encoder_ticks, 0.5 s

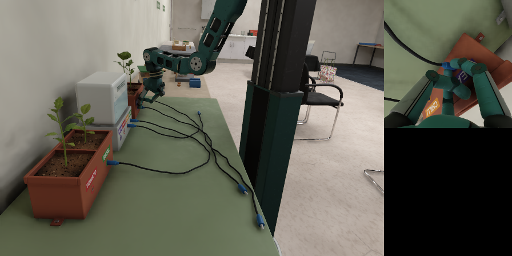R joints 54 17 81 -7 -107 -40, 358 -333 46, 46 -13 -88, 84 -24 48, 21, tips 0 29 103, 12 7 153, -12 7 154. Torso joints 812. Base. Camera 569 896 434, -33 -87 -37, -94 34 5
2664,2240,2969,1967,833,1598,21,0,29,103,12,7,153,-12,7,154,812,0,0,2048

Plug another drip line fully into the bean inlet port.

2670,2230,2984,1968,833,1590,6,0,29,103,3,2,149,-7,4,153,812,0,0,2048
